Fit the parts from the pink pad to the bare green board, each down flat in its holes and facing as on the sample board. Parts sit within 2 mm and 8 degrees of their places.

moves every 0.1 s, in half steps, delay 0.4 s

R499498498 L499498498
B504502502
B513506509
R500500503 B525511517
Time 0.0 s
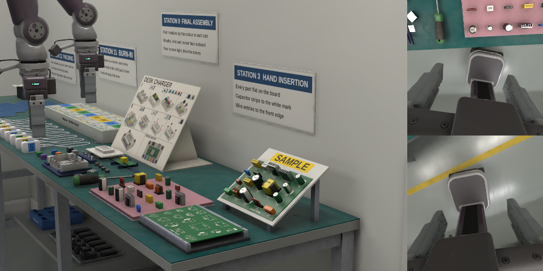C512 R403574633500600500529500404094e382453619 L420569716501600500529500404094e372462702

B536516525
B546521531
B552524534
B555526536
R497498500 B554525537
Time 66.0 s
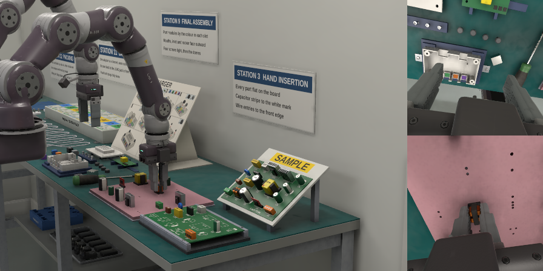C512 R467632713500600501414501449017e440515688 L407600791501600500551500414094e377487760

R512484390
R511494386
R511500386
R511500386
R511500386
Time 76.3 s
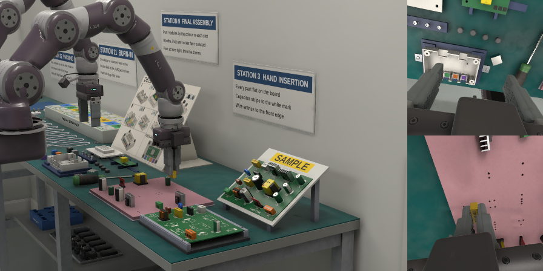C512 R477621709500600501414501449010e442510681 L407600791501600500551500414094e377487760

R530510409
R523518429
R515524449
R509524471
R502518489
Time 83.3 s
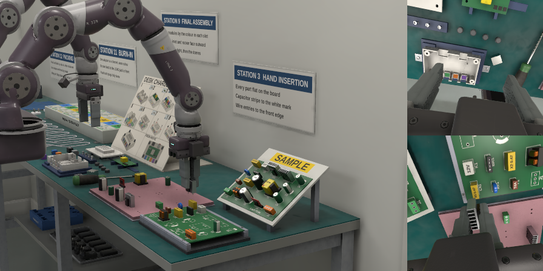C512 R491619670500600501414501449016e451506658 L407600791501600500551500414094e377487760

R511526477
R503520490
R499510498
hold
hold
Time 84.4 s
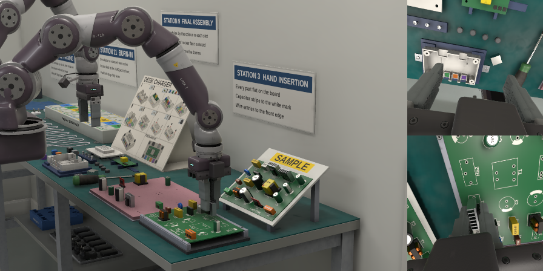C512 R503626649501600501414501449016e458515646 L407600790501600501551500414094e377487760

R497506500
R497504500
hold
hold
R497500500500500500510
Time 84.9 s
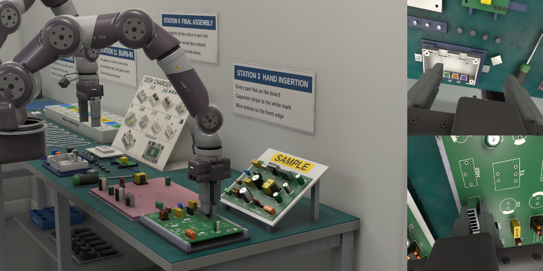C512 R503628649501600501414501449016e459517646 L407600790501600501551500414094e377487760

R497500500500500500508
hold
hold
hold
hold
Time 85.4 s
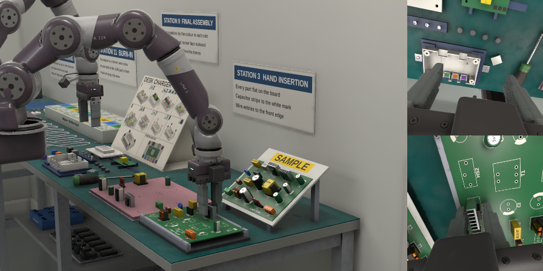C512 R502629649501600501414501449026e459517646 L407600790501600501551500414094e377487760

R498486501
R498470501
R495452504
R485440511500500500497
R460446534500500500497
R433464558
R420480570
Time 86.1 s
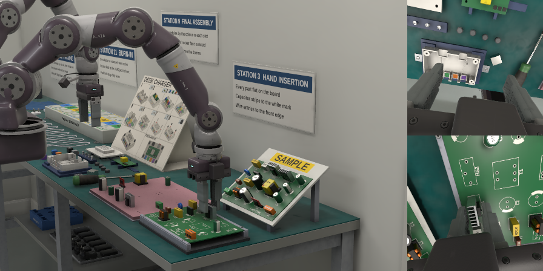C512 R502626650501600501414501449024e458515646 L407600790501600501551500414094e377487760

R417492572
R415502574
R417508570
R428524561
R445538547
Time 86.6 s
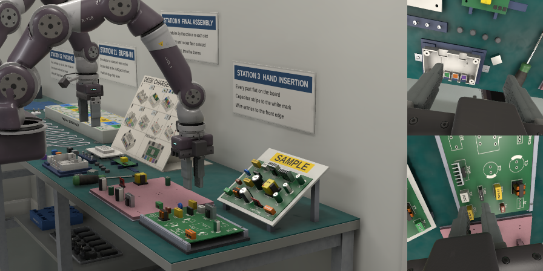C512 R490615661501600500414501449021e449502652 L407600790501600501551500414094e377487760

R467548526
R487550509
R496538501
R499522498
hold
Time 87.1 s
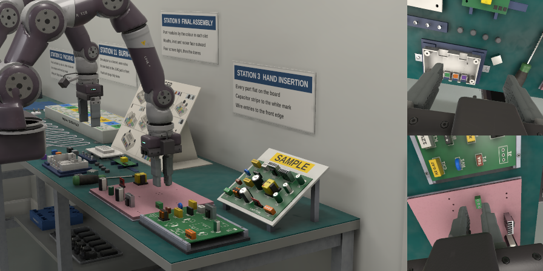C512 R471620678501600500414501449021e442501665 L407600791501600500551500414094e377487760

R497502500
hold
hold
R499510498
R499520498
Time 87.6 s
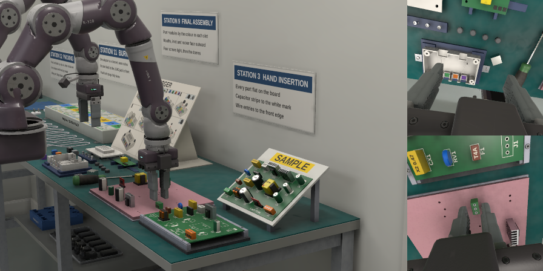C512 R469629679500600500414501449021e445507667 L407600791501600501551500414094e377487760

R499522498
R499518498
hold
hold
hold
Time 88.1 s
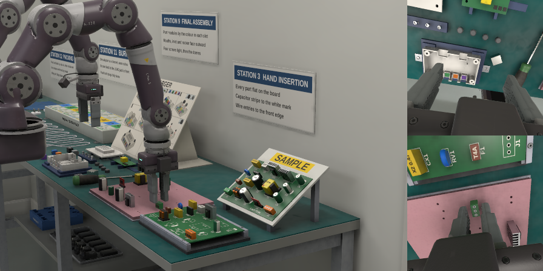C512 R469631679501600500414501449021e446509668 L407600791501600500551500414094e377487760

R499500498500502500487
hold
hold
hold
R499492498500498500497
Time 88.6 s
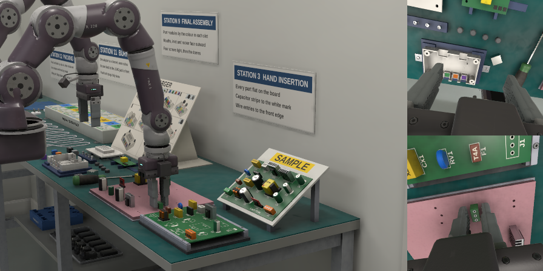C512 R469634679501600500414501450021e447511668 L407600791501600500551500414094e377487760

R499482498500500500504
R498470494
R497458482
R496460461
R494472433
R491486420
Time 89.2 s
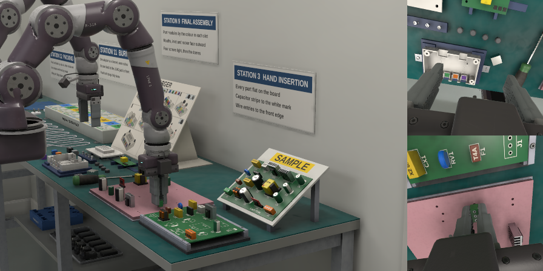C512 R469632679500600500413501450011e447510668 L407600791501600500551500414094e377487760

R493496421
R495506435
R495514449
R497518468
R499516486
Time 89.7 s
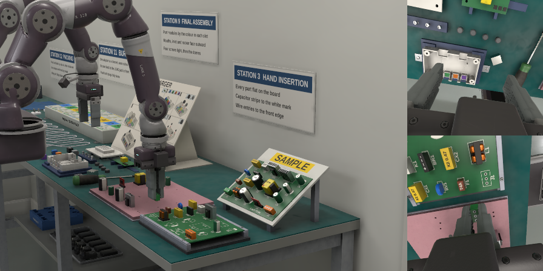C512 R468624664501600501413501450011e444502658 L407600791501600500551500414094e377487760

R499510496
hold
R497500500
hold
hold
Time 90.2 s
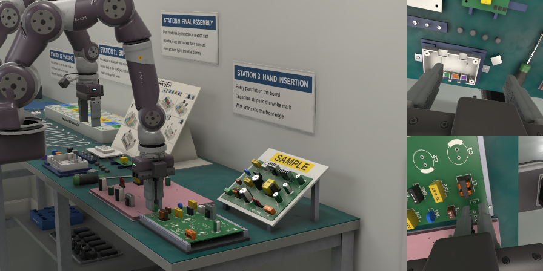C512 R468628655500600500413500450011e447504651 L407600791501600500551500414094e377487760

R497500500
R497504500502498499500
R499506498
R499506498500500500500
R497506500
R498508501
hold
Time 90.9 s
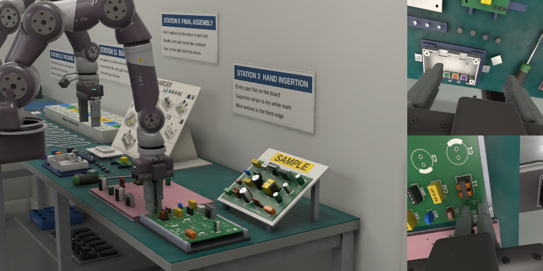C512 R468629655501600501414501449011e447505651 L407600791501600500551500414094e377487760

R499502498
R499500498
hold
hold
R499500498500500500510
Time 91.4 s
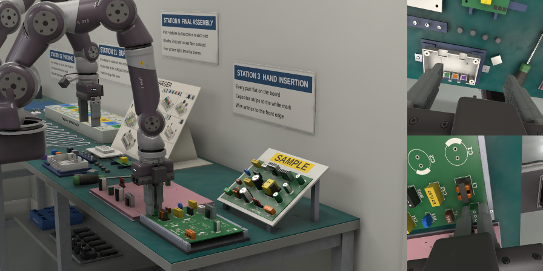C512 R468631655501600500414501450011e448507651 L407600791501600500551500414094e377487760

R499500498500500500508
hold
hold
hold
hold
R498484501
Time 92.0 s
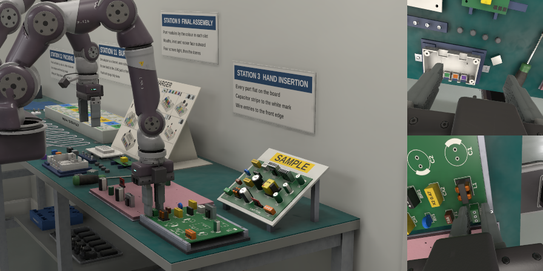C512 R468631655501600500414501450019e449507651 L407600791501600500551500414094e377487760

R495470506500500500507
R482466526
R466468549
R452478574
R441488592
R435494601
R433498602e464496580 Le500502500
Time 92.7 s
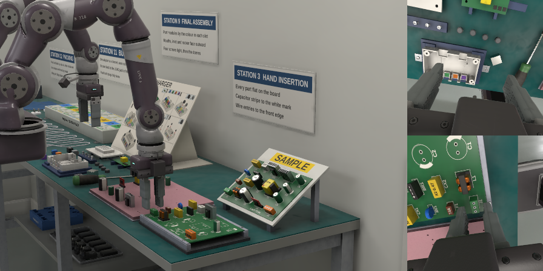C512 R466626657501600500414501450026e445503653 L407600790501600501551500414094e377487760

R435500601
R437500600
R439500593
R445502584
R456508569
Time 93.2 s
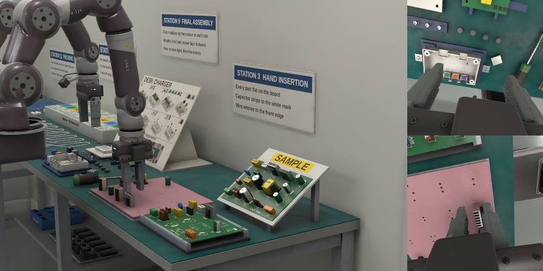C512 R451623682501600500414501450026e435499671 L407600791501600500551500414094e377488760

R469510552
R479512532
R486514515
R494508505
hold
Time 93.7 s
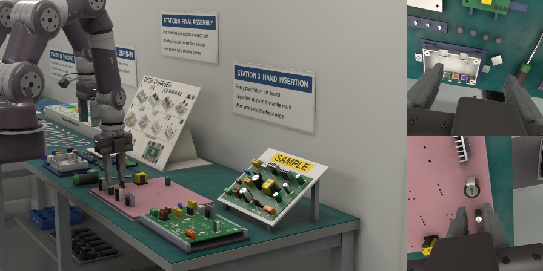C512 R436624706501600500414501450026e423501688 L407600791501600500551500414094e377488760

hold
hold
hold
R500500497
hold
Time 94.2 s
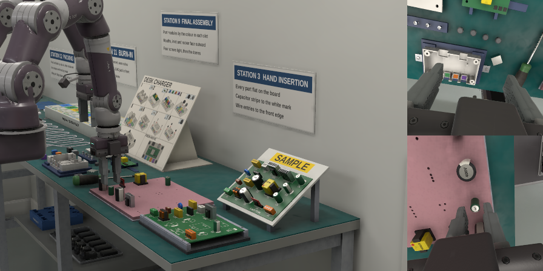C512 R433627711500600501414500450026e421503692 L407600791501600500551500414094e377488760

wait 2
R499512496
R499524496
R499526498
R500520500
R499510498
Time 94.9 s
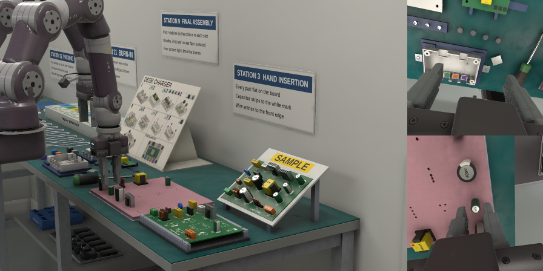C512 R433627711500600501414500450026e421504692 L407600791501600500551500414094e377488760

hold
hold
hold
R499498498500500500484
hold
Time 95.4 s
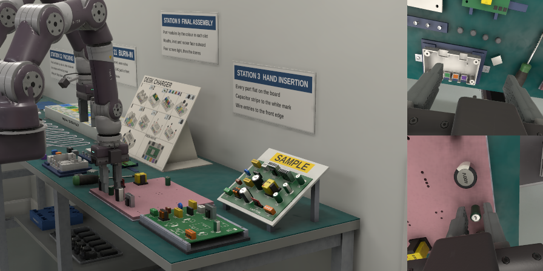C512 R433633711500600501414500450026e423508694 L407600791501600500551500414094e377488760

hold
hold
R500496497
R500484497502500499495
R500470497502500499504
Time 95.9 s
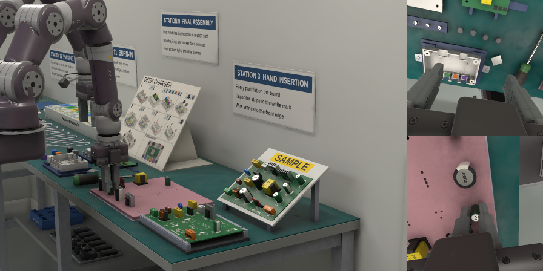C512 R433633711500600501414500450015e423508694 L407600791501600500551500414094e377488760

R505452489
R514440475
R537450446
R559468418498500501500
R569484401
R571494397
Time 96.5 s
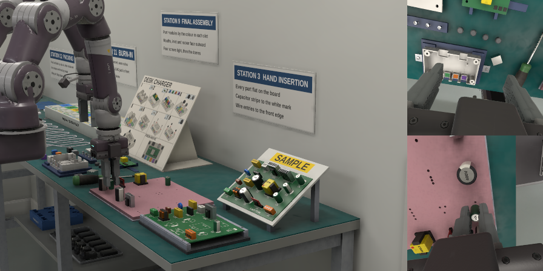C512 R434626710501600501414501450015e422503691 L407600791501600500551500414094e377488760

R572498399
R571500397
R571500397
R571500397
R572500399
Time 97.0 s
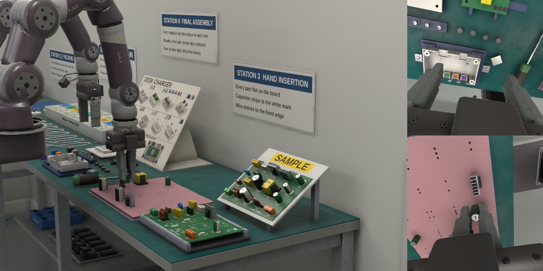C512 R449618689500600502414501450015e431496674 L407600791501600500551500414094e377488760

R572500399
R574498397
R571500397
R571500397
R572500399
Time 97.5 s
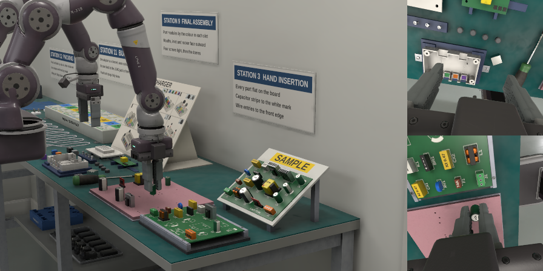C512 R469618662500600502414501450015e442497654 L407600791501600500551500414094e377488760

R567506408
R557514419
R542526438
R525534460
R512530479
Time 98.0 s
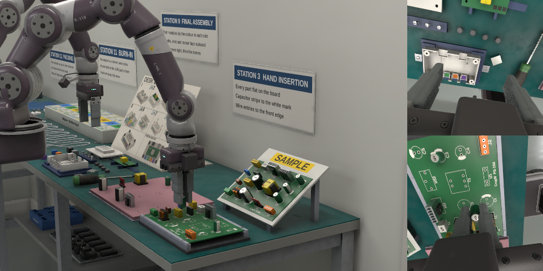C512 R489618635500600502414501449015e450503636 L407600790501600500551500414094e377488760

R503520493
R500510500
hold
hold
R497498500
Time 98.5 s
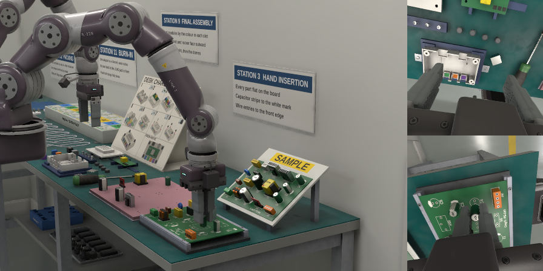C512 R499625621500600501414501450015e456513628 L407600790501600501551500414094e377488760

hold
hold
hold
R497496502
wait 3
R497500500
R497504500
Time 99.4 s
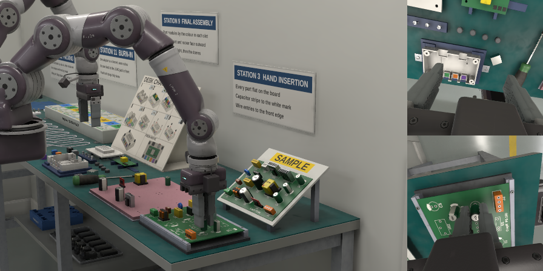C512 R499627621501600501414501449015e457514628 L407600790501600501551500414094e377488760

R497506500
R498506501
R498506501
R497506500
R497504500
hold
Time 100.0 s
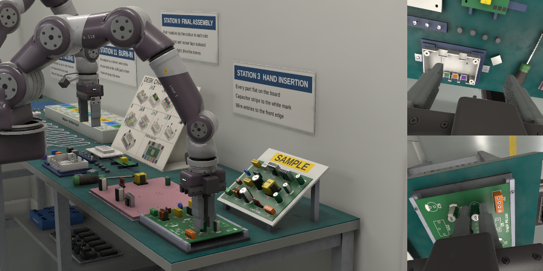C512 R499628621501600501414501450015e457515628 L407600790501600501551500414094e377488760

hold
R498500501500500500510
R498500501500500500508
hold
hold
hold
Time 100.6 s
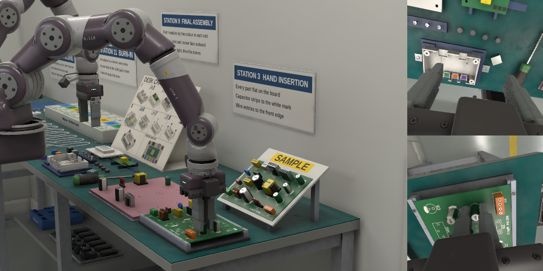C512 R499629621501600501414501449015e458516628 L407600790501600501551500414094e377488760

hold
hold
hold
R499484498500494500500
R497468502500486500500
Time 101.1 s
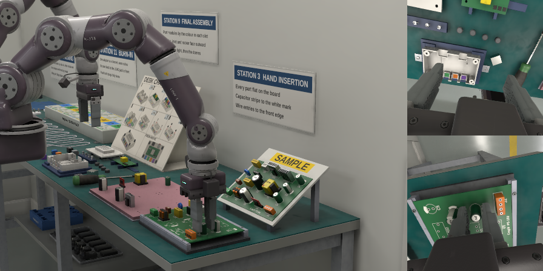C512 R499630621501600501414501449023e458516628 L407600790501600501551500414094e377488760

R492456523500476500500
R485454548500470500503
R479464580500466500500
R473480606500462500500
R471492617500460500500
R469496621501460502500
